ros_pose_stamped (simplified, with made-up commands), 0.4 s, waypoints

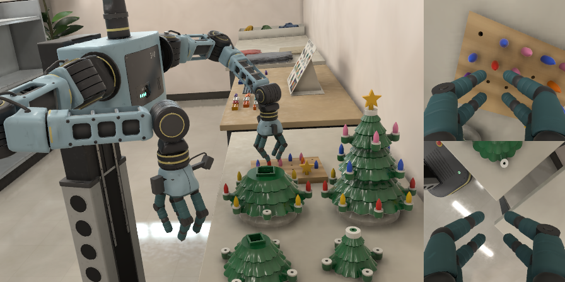R 346 -366 965, 0 0 -100, 87 -50 0, 26, tips 19 -21 131, 19 21 131, -19 21 131, -19 -21 131. L 377 344 834, 0 0 -100, 81 58 0, 22, tips 19 19 131, 19 -18 131, -19 -19 131, -19 19 131. Base. Camera 679 -1049 1406, -33 88 -33, 94 32 -9
right_pose: {position: {x: 0.3459, y: -0.3660, z: 0.9650}, orientation: {x: 0.866, y: 0.500, z: -0.001, w: 0.002}}
right_gripper: {position: 0.0260}
right_thumb: {thumb_x: 0.0187, thumb_y: -0.0209, thumb_z: 0.1310}
right_index: {index_x: 0.0186, index_y: 0.0213, index_z: 0.1309}
right_middle: {middle_x: -0.0186, middle_y: 0.0210, middle_z: 0.1308}
right_ring: {ring_x: -0.0186, ring_y: -0.0212, ring_z: 0.1309}
left_pose: {position: {x: 0.3771, y: 0.3442, z: 0.8342}, orientation: {x: 0.457, y: 0.890, z: -0.001, w: 0.001}}
left_gripper: {position: 0.0216}
left_thumb: {thumb_x: 0.0186, thumb_y: 0.0193, thumb_z: 0.1312}
left_index: {index_x: 0.0186, index_y: -0.0185, index_z: 0.1312}
left_middle: {middle_x: -0.0186, middle_y: -0.0190, middle_z: 0.1308}
left_ring: {ring_x: -0.0186, ring_y: 0.0188, ring_z: 0.1311}
base: {forward: 0.0000, left: 0.0000, turn_left: 0.000}

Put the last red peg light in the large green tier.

right_pose: {position: {x: 0.3459, y: -0.3664, z: 0.9649}, orientation: {x: 0.866, y: 0.500, z: -0.001, w: 0.002}}
right_gripper: {position: 0.0252}
right_thumb: {thumb_x: 0.0187, thumb_y: -0.0205, thumb_z: 0.1312}
right_index: {index_x: 0.0186, index_y: 0.0210, index_z: 0.1310}
right_middle: {middle_x: -0.0186, middle_y: 0.0203, middle_z: 0.1307}
right_ring: {ring_x: -0.0186, ring_y: -0.0204, ring_z: 0.1309}
left_pose: {position: {x: 0.3770, y: 0.3471, z: 0.8015}, orientation: {x: 0.457, y: 0.890, z: 0.000, w: -0.001}}
left_gripper: {position: 0.0208}
left_thumb: {thumb_x: 0.0186, thumb_y: 0.0194, thumb_z: 0.1312}
left_index: {index_x: 0.0186, index_y: -0.0187, index_z: 0.1313}
left_middle: {middle_x: -0.0186, middle_y: -0.0192, middle_z: 0.1308}
left_ring: {ring_x: -0.0186, ring_y: 0.0189, ring_z: 0.1311}
base: {forward: 0.0001, left: 0.0001, turn_left: 0.000}
